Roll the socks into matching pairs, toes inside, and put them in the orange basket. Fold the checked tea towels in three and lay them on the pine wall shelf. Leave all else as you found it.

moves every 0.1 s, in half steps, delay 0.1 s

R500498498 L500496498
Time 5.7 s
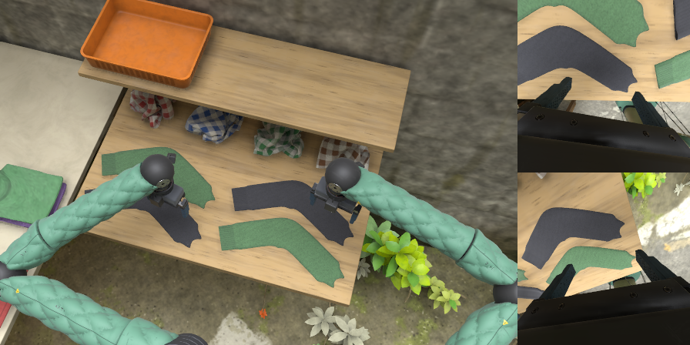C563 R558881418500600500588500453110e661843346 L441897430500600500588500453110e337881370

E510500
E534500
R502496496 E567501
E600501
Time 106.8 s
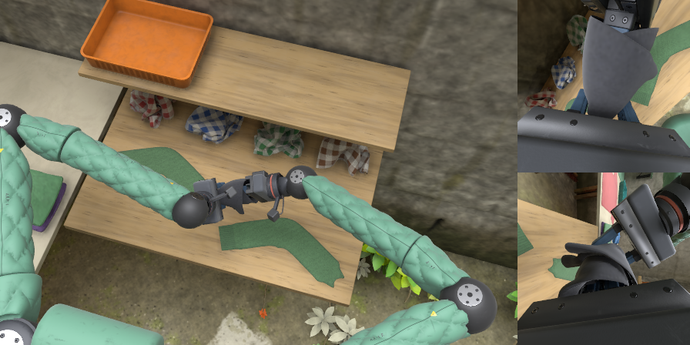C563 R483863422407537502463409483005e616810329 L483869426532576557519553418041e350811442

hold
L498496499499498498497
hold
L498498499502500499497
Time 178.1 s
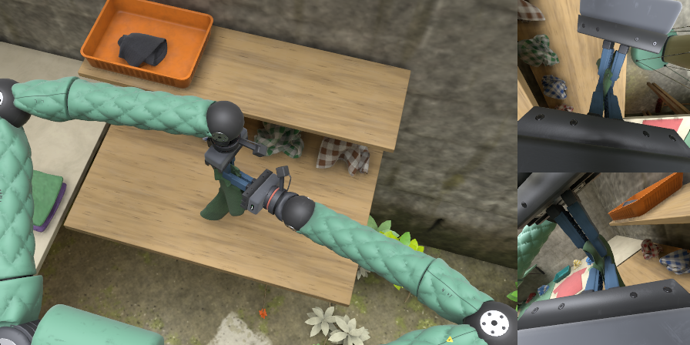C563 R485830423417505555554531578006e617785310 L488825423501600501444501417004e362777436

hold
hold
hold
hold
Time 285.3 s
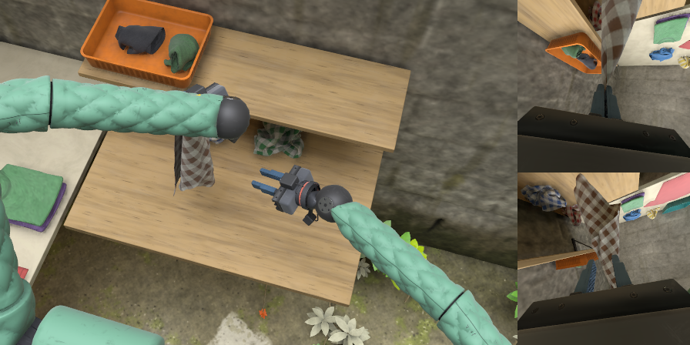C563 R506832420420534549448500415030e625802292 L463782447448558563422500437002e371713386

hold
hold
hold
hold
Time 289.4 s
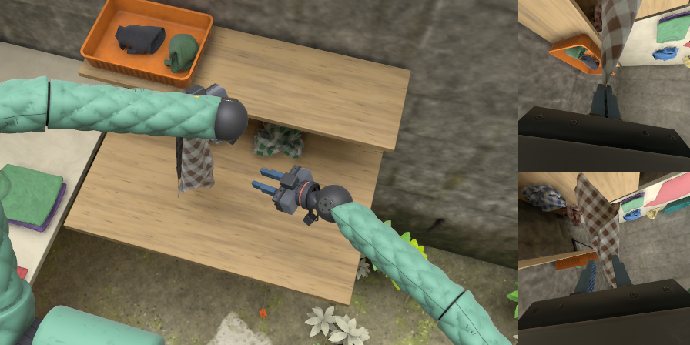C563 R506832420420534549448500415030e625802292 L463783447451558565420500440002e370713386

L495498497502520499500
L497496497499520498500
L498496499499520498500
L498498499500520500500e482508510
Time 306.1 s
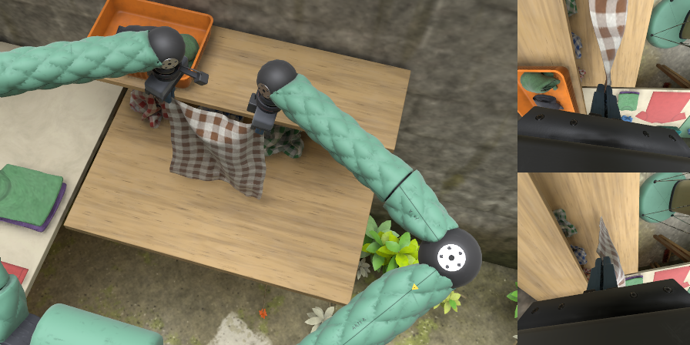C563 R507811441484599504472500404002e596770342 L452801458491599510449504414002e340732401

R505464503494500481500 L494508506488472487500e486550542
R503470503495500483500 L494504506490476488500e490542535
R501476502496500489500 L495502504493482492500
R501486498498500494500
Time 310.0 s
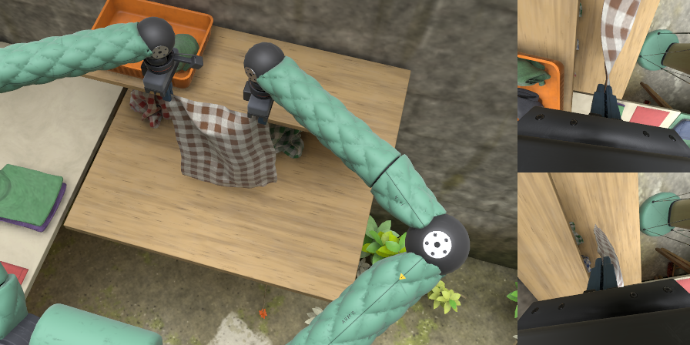C563 R509803444500600500472500404002e589762346 L451803461500600500471500404002e335739407

R539510532 L528510535500498500500
R538512530 L527512534
R537514524501502498500 L525514528e547514525
R532514522 L522514525
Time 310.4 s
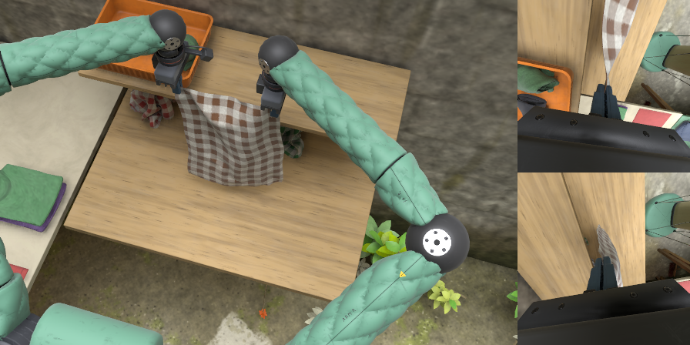C563 R518807451499600500472500404002e590764347 L457806469500600499472499404002e342741411

R528514517 L518516519
R525516513500500500500 L516518518
R521520513 L513520515
R518522511 L510520512
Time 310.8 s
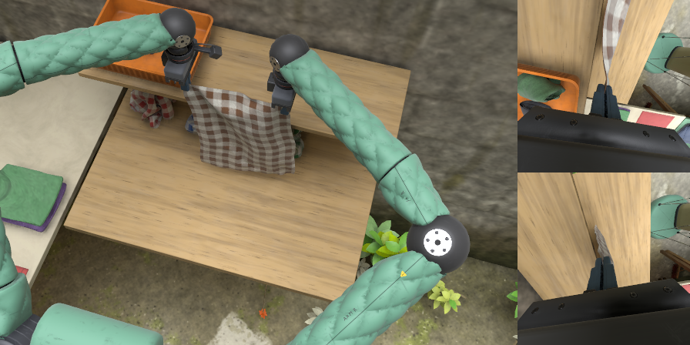C563 R524810455500600500472500404002e591767348 L461810473500600500472500404002e348743414

R513522509 L507522510e529516520
R509520503 L504520505
R504522499 L502522501502498501500
R501524496502500499500e498514513 L499524498
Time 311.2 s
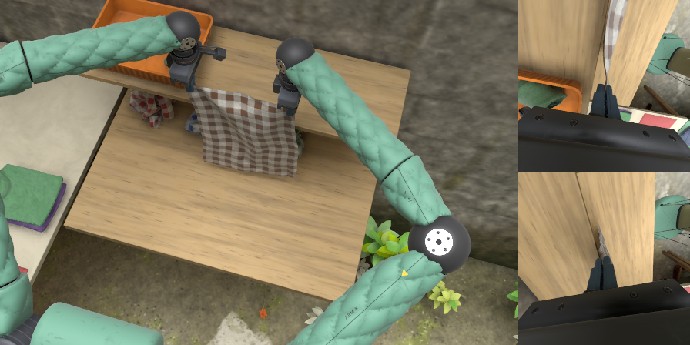C563 R527815457500600500472500404002e592769348 L463815476500600499472499404002e350745416

R496526495504500499500 L498528494504500499500
R495528489504500499500 L495530489
R491532484504500499500 L493534483506500498500e502516512
R492532480506502498500 L492534480506500498500e500510508
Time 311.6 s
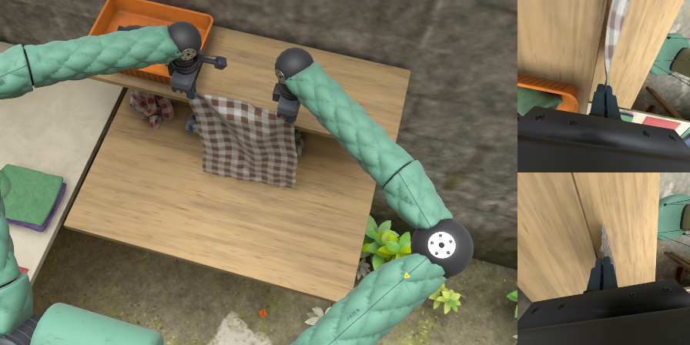C563 R527822456501600502472502404002e594771347 L463822474500600502472502404002e350746417

R492534475506500498500 L490534474506500498500e498510507
R491532469506500498500 L489530470506500498500e494512506
R488530466506500498500 L488530466506500498500e493510504
R486530460508500498500 L486530460507500496500e490506501
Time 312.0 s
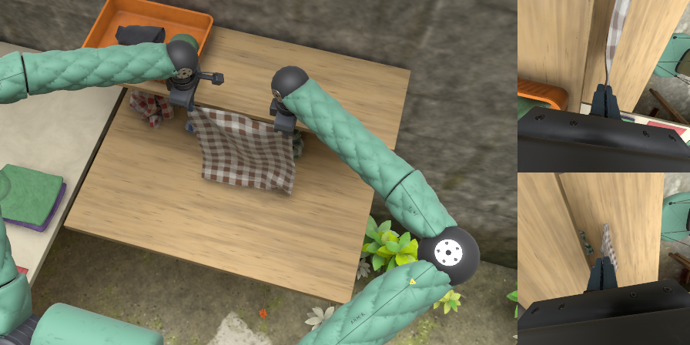C563 R525830450502600506472507404002e597774344 L461830469501600507472507404002e346746416

R484530455508500498500 L483528453507500496500e486508502
R484530448508500498500 L482528449508500498500e475530514
R484530448508500498500 L482532449508498498500e477538520
R483534451 L483538451
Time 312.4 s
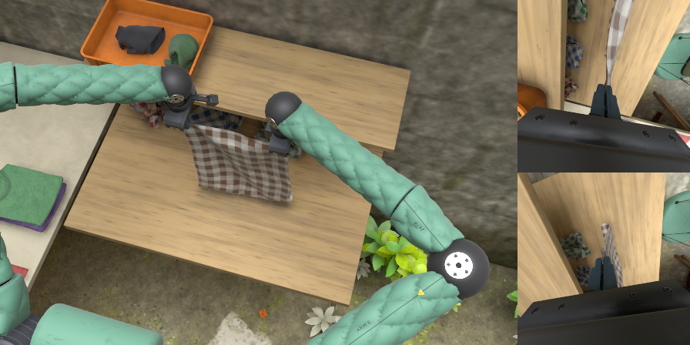C563 R523837441504599512472513405002e602776338 L459837459503599512472513405002e340747415

R483536453 L483538453
R482542449e511518495 L484542448
R482544447e510516493 L484542446
R484544446e511520495 L484542446
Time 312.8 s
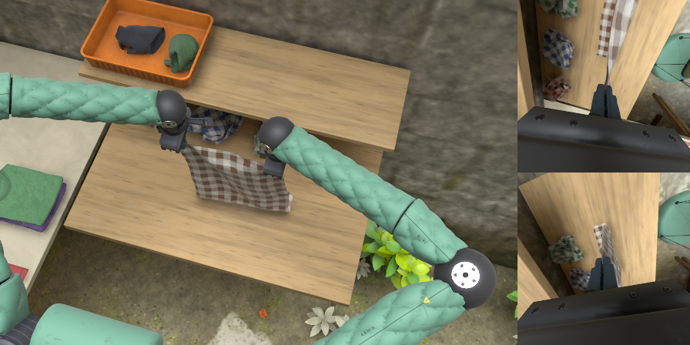C563 R520844432504599513472514405002e605778334 L456844451504599513473514405002e336750415

R483546445e511526496 L481546445
R482546449e510524499 L482546449
R482548447e510522499 L482550449e498534521
R483546451e508520500 L483548451498500501500e493552531
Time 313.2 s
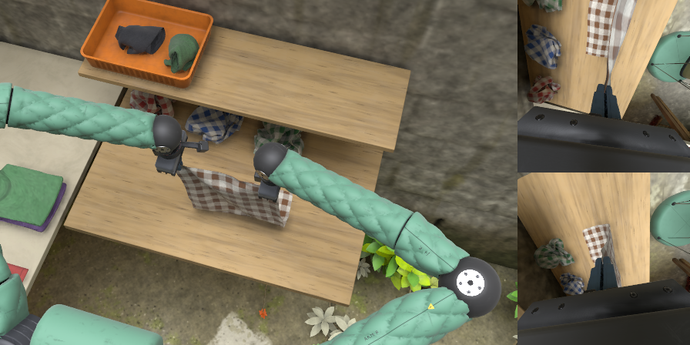C563 R517855421504599513472514405002e608782331 L453854440504599513473514405002e334751415

R483546451498500501500e507522502 L483548451e496546526
R483546451494500502500e506524505 L483546451496500501500
R483546451492500502500e506524506 L485544450494500502500
R485546450492500502500 L485546450492500502500
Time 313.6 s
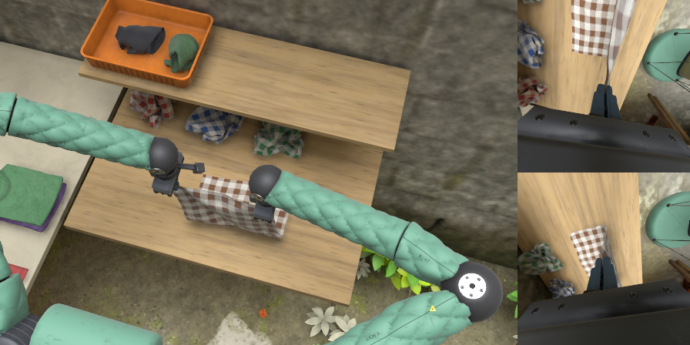C563 R513865411504599512472512405002e610786330 L449865430503599512473512405002e332758419

R485546452492500502500 L485548450490500503500
R484546455492500502500 L484546455492500502500
R484546455492500502500 L484546455492500502500
R484546455492500502500e503524510 L484548455492500502500
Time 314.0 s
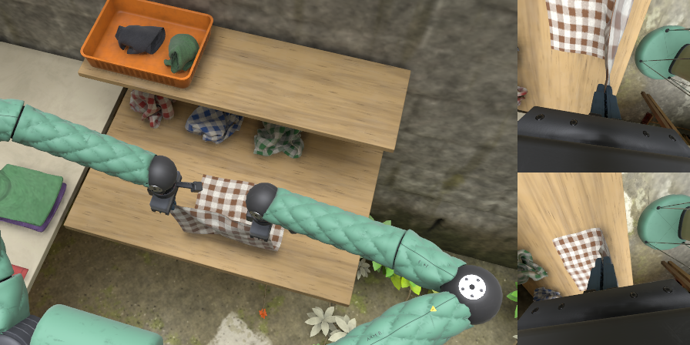C563 R510877400502600506472506404002e611790330 L446877419501600506472506404002e334762422

R485544457492500502500e501522510 L487544456492500502500e506546525
R486538462494500502500e499520511 L488538462494500502500e497564530
R490528474496500501500 L490526474496500499500
R493512485 L492514486
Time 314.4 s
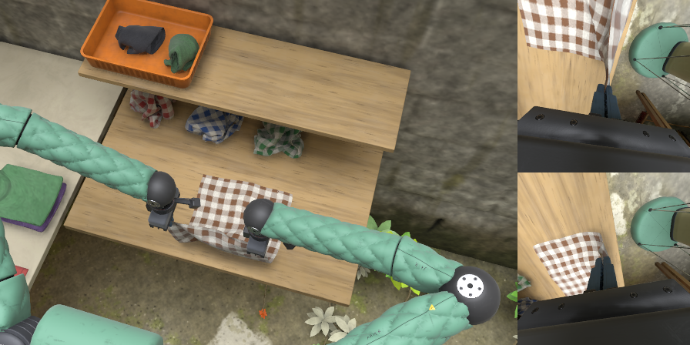C563 R508885393501600501472501404002e612795331 L445885411500600501472501404002e334771426

R496502495498502501500 L496502495498500501500
hold
R499496498500500500500
hold
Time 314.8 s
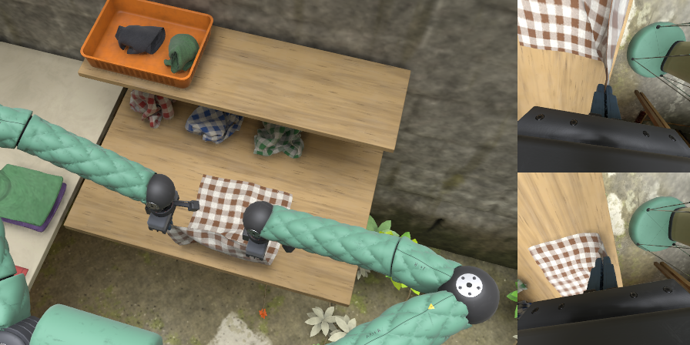C563 R508887391500600500471500404002e612796331 L444887410500600500472499404002e334773427

hold
hold
R498496499
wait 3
R501502496498500501500 L501502496498500501500
R506508492494500502500 L506508492496500501500
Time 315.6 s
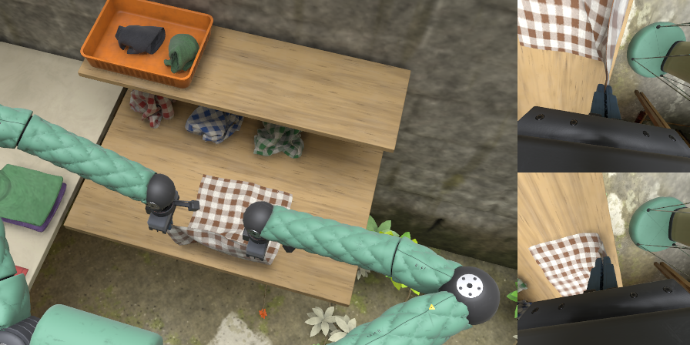C563 R508887391500600500471500404002e612796331 L444887410500600500472500404002e334773427

R511514488490500503500 L509516489492500502500
R515520487489500504500 L512522486488500502500
R515524487487500504500 L511526488486500502500
R511526488485500505500 L510526491487500504500
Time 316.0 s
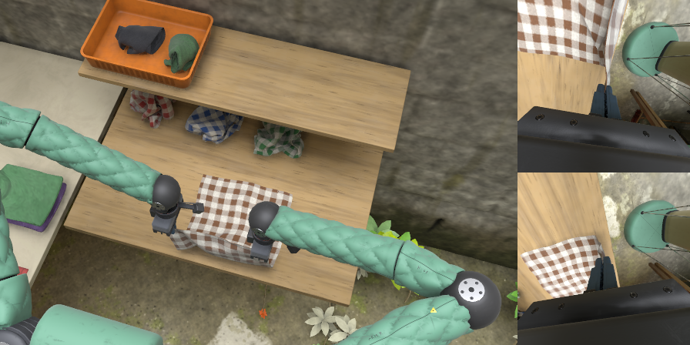C563 R511891389498600493472493404002e614798329 L446891408498600493472493404002e337776430

R509528495483500505500 L506528494483500505500
R508530500480498504500 L508530500480500504500
R510532512480498504500e488520531 L510532512478500505500e521544521
R511532522481500506500e486520536 L511534522479500506500
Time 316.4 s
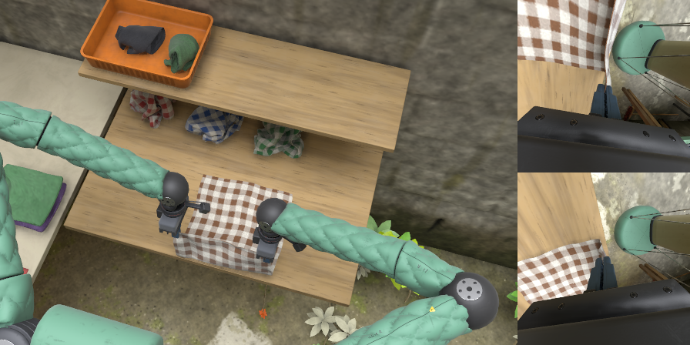C563 R513896388495598482473481406002e614803330 L448896407495598482472482406002e340783434

R514534531479502506500 L514534531479500506500
R515534535479500506500 L515534535481500506500
R511534536479500506500 L513536536481500506500
R511530534481500506500 L511534534481500506500
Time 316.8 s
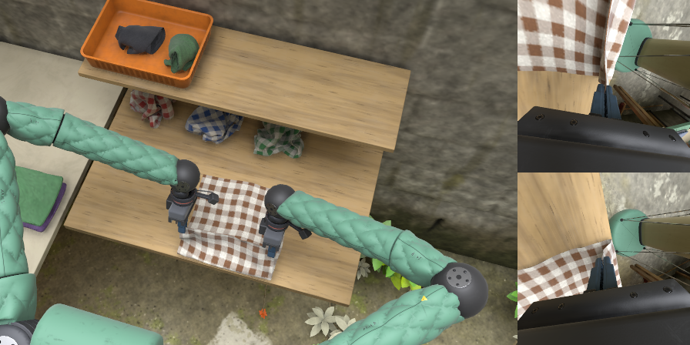C563 R516905396490593465474464411002e612807337 L452905414490593466474464410002e345792438

R508530533485500505500 L508530533482500503500
R508530533487500504500 L509530535484500503500
R508530533487500504500 L508530533487500504500e531544513
R509528535487500504500 L508530533487500504500e535540512
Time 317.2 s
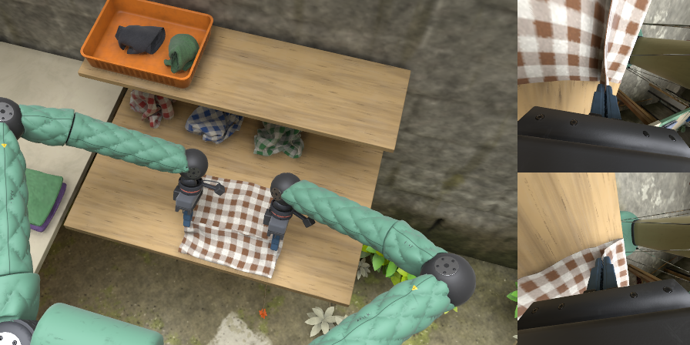C563 R518912403486588454475452416002e608813344 L454912422487588454475452416002e349803441

R511530534486500502500 L509530535487500504500
R509528535488500502500e469524549 L509528535489500504500
R507522529490500503500 L507522529490500503500
R504512520492500502500 L504514520492500502500
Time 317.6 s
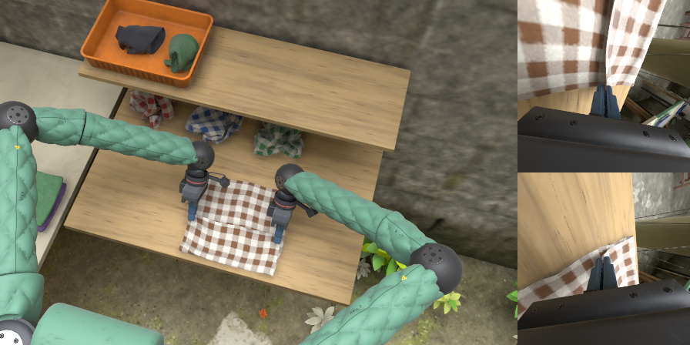C563 R521919411484583446477444421002e604818352 L456919430484583446476444421002e355810443

R500506506 L500508508
hold
R498496499
hold
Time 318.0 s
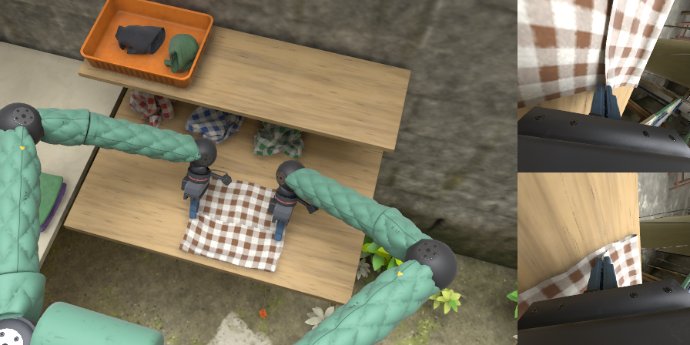C563 R521920413484581444477441422002e602819355 L457921431484581444477442422002e357813443

hold
hold
R500498500 L500498500
hold
hold
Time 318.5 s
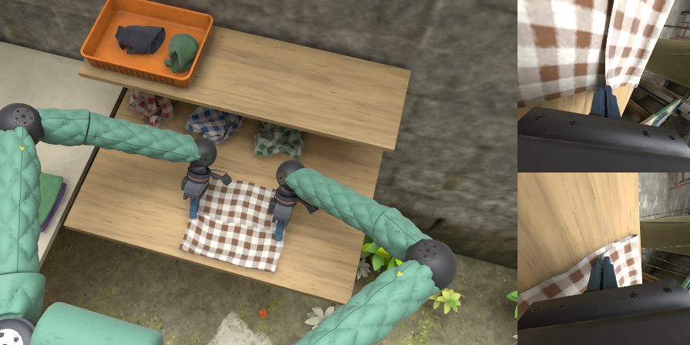C563 R521920413484581444477441422002e602819355 L457921432484581444477442422002e357813443

hold
R498498499500500500512 L498498499500500500512
hold
hold
hold
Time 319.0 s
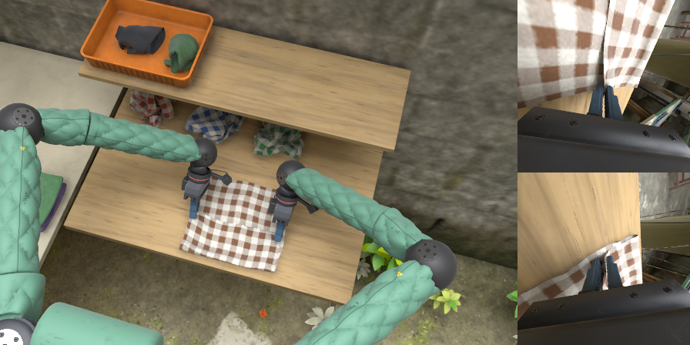C563 R521921413484581444477441422014e602819355 L457921432484581444477442422013e357813443

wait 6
L498496499
hold
hold
hold
R499492502 L501494502
R500488506502500499503 L500490506502500499503
R502484514504500499500 L502486514504500499500
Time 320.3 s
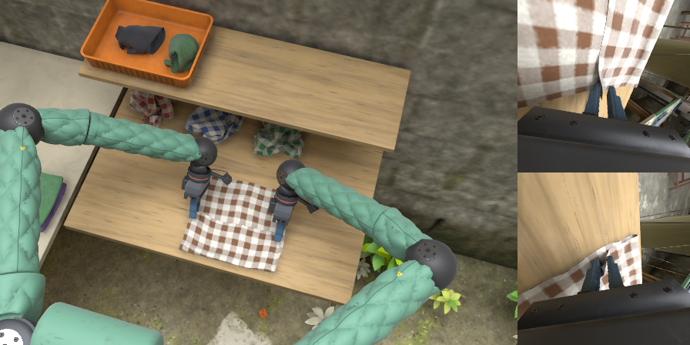C563 R522920413484581444477441422014e602819355 L457920432484581444477442422014e357813443

R506484521506500498506 L505484522504500499506
R507482529506500498500 L507482529504500499500
R508484533506500498506 L508484533506500498506e517496501
R510486541513500496500e485494519 L512484540515500495500e519486500
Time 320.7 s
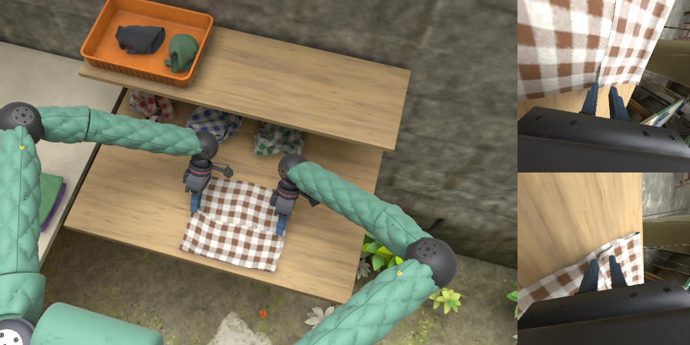C563 R523917419484583447477444420026e601818355 L459917437484583446477444420026e357811443

R513486550523500493508 L515486548523500493508e515484500
R515484562529500491500 L517486555529500491500e515482500
R515488569531500491506 L519490561531500491506e519486500
R515492569531500491500 L519490563531500491500e519488500
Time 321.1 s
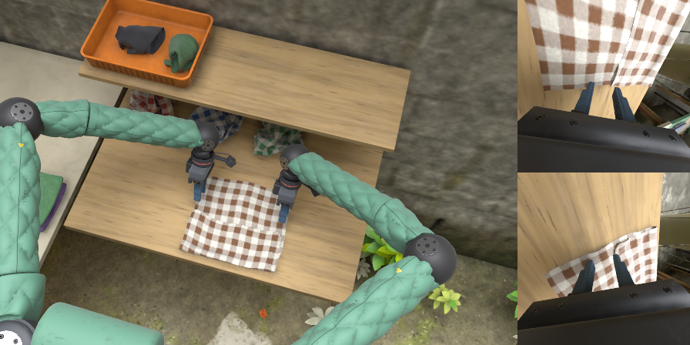C563 R526915430488591461475459412040e600814356 L462915448488591461474459412040e358806443

R515494564531500491500 L518496559531500491500e517492501
R513502557528500489500 L516502554529500491500e517496501
R509510550524500490500 L513510544525500492500e520502502
R507520544523500493500 L512520540523500493500e522510504
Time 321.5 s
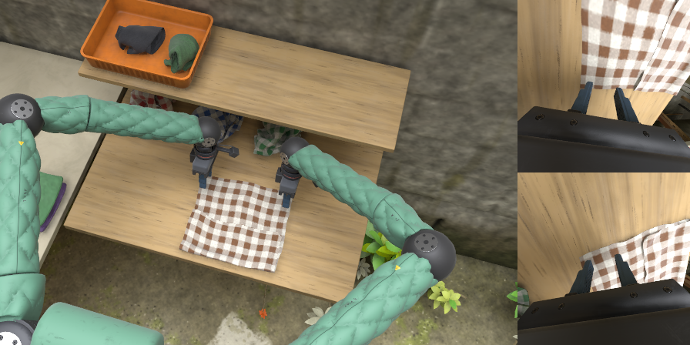C563 R529915443495598480473479406040e599811357 L466915460494598480472479406040e360801442

R508522541523500493500 L512524538523500493500
R505522530519500494500 L506524527519500494500
R501518518513500496500 L505518517513500496500
R499508509508500498500 L502508508507500496500
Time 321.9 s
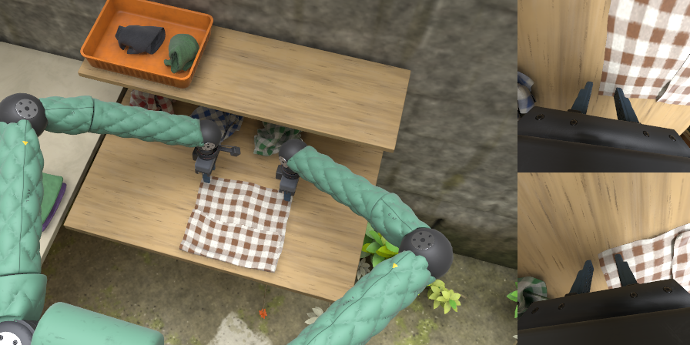C563 R531920451498600494472494404040e598813359 L468921468498600494472494404040e362801442

hold
R498496499
hold
hold
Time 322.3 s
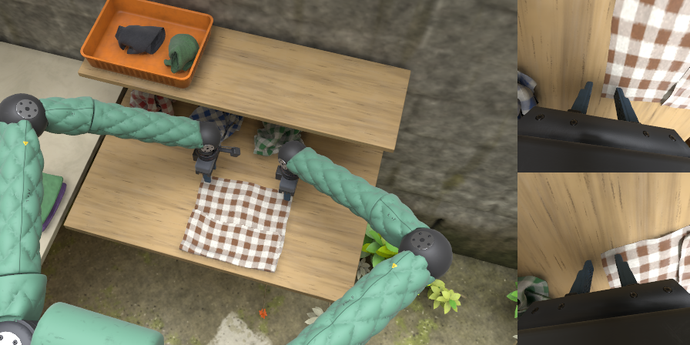C563 R531921452499600496472496404040e598813359 L469921468500600496472496404040e362802442

hold
R499502496 L497502497
R498506494 L496506495501500502500
R498508492 L496510493
R496508493502500501500 L496508493
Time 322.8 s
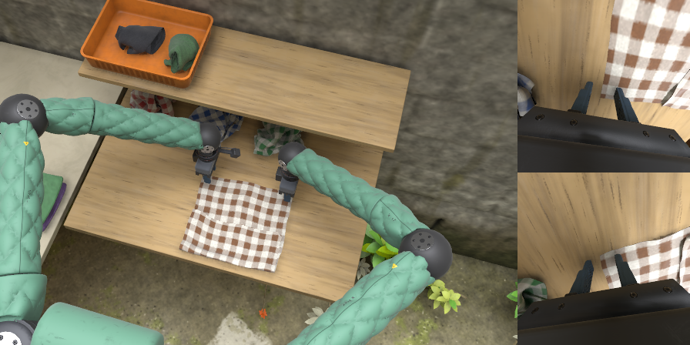C563 R531922451499600496472496404040e598814359 L469922468499600496472496404040e363802442

hold
R499500496500500500500
L498498499
R498496499
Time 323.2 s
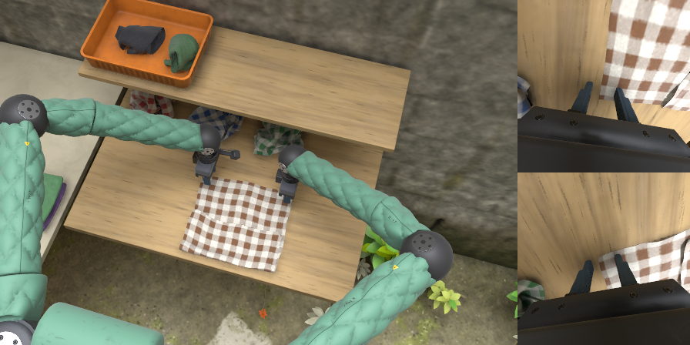C563 R531924451499600497472497404040e599815358 L468924467499600496472496404040e363803443

R498496499
hold
hold
R497496497
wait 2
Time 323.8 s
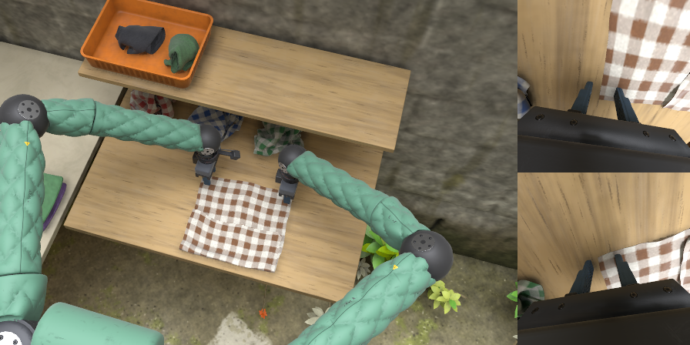C563 R531924451499600497472497404040e599815358 L468924467499600496472496404040e363803443

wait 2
R498500499 L498500499
R498502499 L498502499
R499504498 L498504499
R499502498 L498504499
R499504498
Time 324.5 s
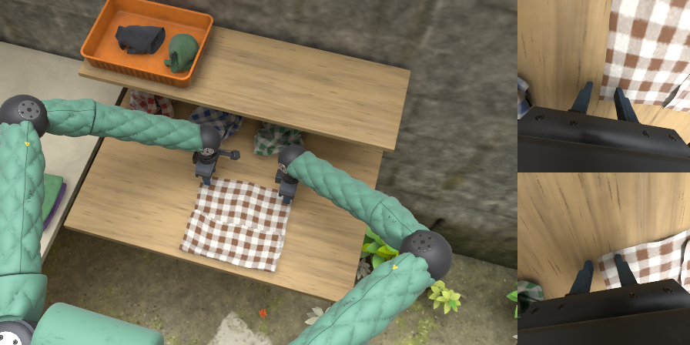C563 R531924451499600497472497404040e599815358 L468924467499600497472496404039e363803443

R499504496500500500493 L497504497500498500494
R498504492 L496504493
R497502490500500500486 L495502491500500500492
R496502489 L495502489
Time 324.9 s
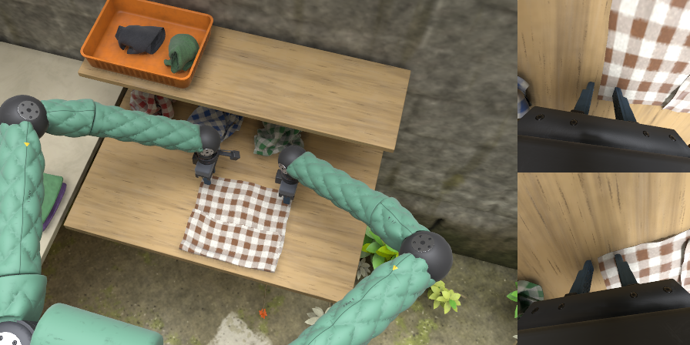C563 R531924450499600497472497404034e599815358 L468924467499600497473497404034e363803443

R495502491500500500493 L496502489500500500492
R495502489 L496502489
R495502489500500500494 L495502491500500500494
R495502489 L495502489
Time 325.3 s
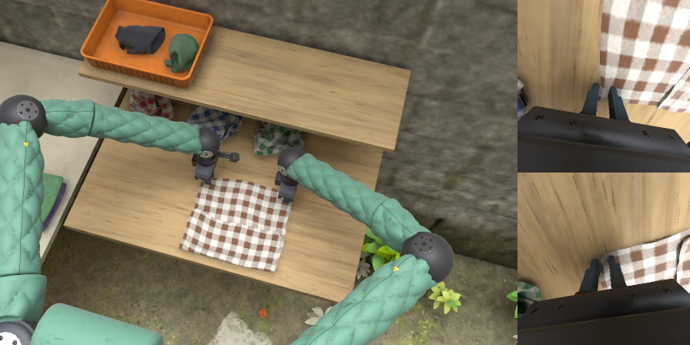C563 R530924449498600497472497404019e599815357 L468924465499600497472497404018e362803443

R495502491499500498495 L495502489500500500495
R496502489 L495502489
R496502489500500500495 L495504491500500500495
R496502489 L495504489
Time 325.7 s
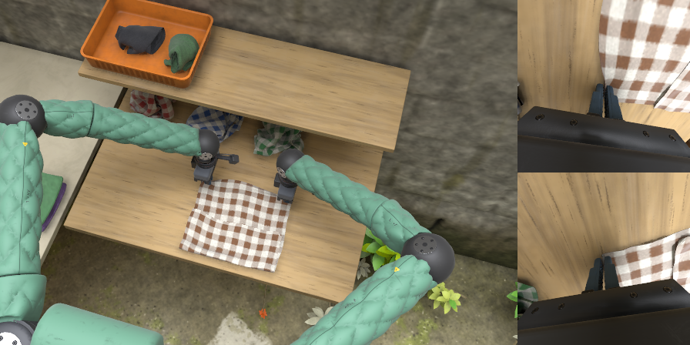C563 R530924447499600497472497404006e600815357 L467924464499600497472497404005e362803443

R495502491 L495502489
hold
hold
hold
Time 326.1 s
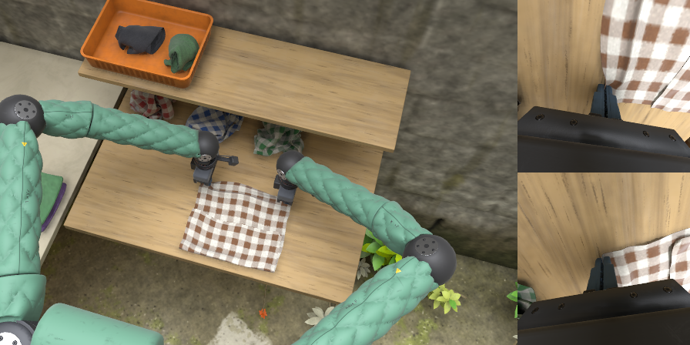C563 R529924446499600497472497404002e600815356 L467924462499600497472497404002e361802442

R498496494502500499500 L496496495502500499500
R497486490504500499500 L495486491
R495474485506500498500 L494474487506502498500
R494464479507500496500 L494464481508502498500
R492462473509500495500 L492462473508500498500
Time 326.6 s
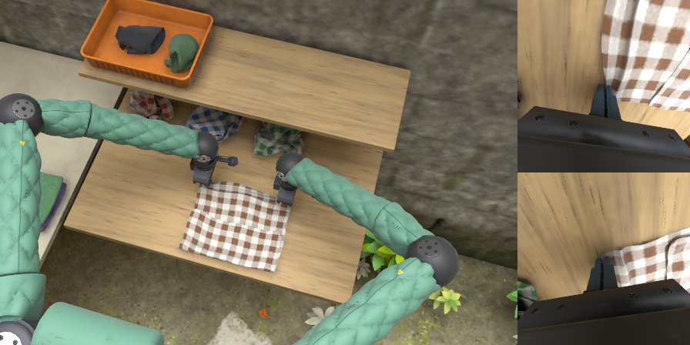C563 R529922445499600499472499404002e602814354 L467922461499600499472499404001e360800442

R491462469510500497500 L491464471508500498500
R492464467511500496500e509484483 L490468467511500496500e482494497
R491466465513500496500e511480480 L489466464515500495500e474508497
R487466456515500493500 L485466457517500495500
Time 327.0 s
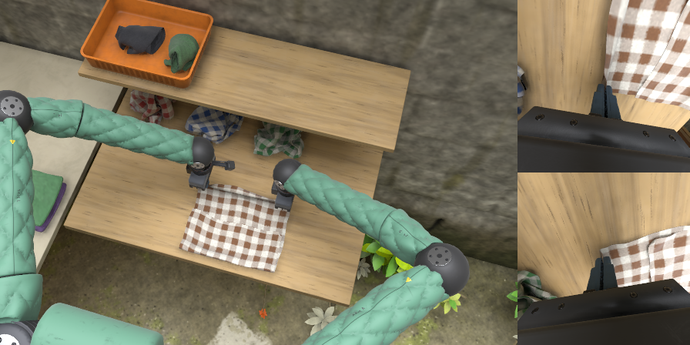C563 R528915439502600507472507404002e605809348 L466915455501600506472506404001e356795440

R484464448517500493500 L485466450517500495500
R483470445517500495500 L485470444517500495500
R485480444517500495500e523520466 L485478444517500495500
R485492444519500494500e523542466 L483492445519500494500
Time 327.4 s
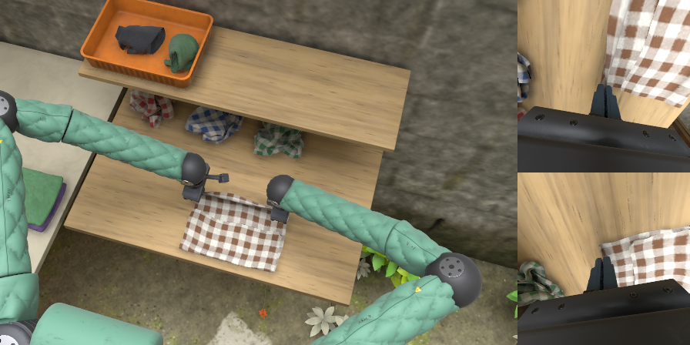C563 R526909430506598517472518406002e609806340 L463909447505598517472517406001e350791438

R486502448519500494500e522552468 L484502448519500494500
R487510456515500495500e522582468 L487510456515500495500
R488510466513500496500e523602466 L489510466513500496500
R491512471511500496500e517608466 L489512472511500496500e508514506
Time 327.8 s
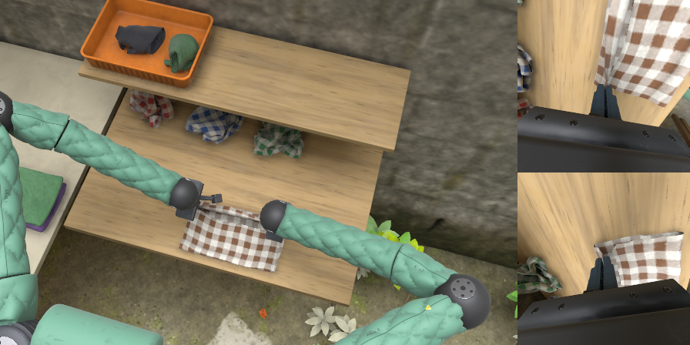C563 R523908419509595530473531409002e615816332 L460908436509595530473531409001e349790438

R491510471511500496500e512604463 L489510472511500496500e510516505
R491512469513500496500e507604462 L488512468512500498500
R491516465515500493500e506602458 L489516464514500498500
R491518463515500493500e500594460 L489516464513500496500
